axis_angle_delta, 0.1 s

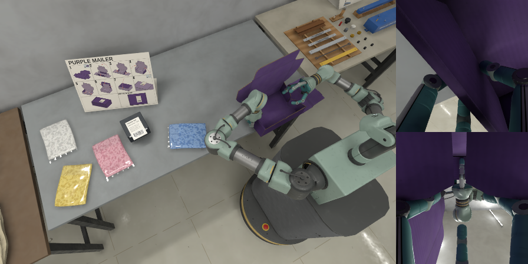R 452 -120 911, -4 98 -17, -86 5 50, 72, tips 0 -44 147, 38 22 147, -38 22 147. L 442 123 824, 0 -7 -100, 4 -100 7, 16, tips 0 37 145, 4 2 145, -6 1 145. Base. Camera 26 657 1978, 39 -20 -90, -46 -89 0

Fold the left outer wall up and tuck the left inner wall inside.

right position: 0.1 0.1 -1.6; rotation: 0.97 -0.22 0.06 1.9; gripper: 8.7; thumb: 0.0 -0.6 0.0; index: 1.9 -0.7 -0.2; middle: -0.1 0.0 0.0
left position: 0.1 -0.1 0.0; rotation: -0.58 -0.29 -0.76 0.1; gripper: 3.4; thumb: 0.0 -1.6 -0.5; index: -2.9 1.3 -2.4; middle: 3.0 1.3 -2.3
base: 0.0 0.0 0.0
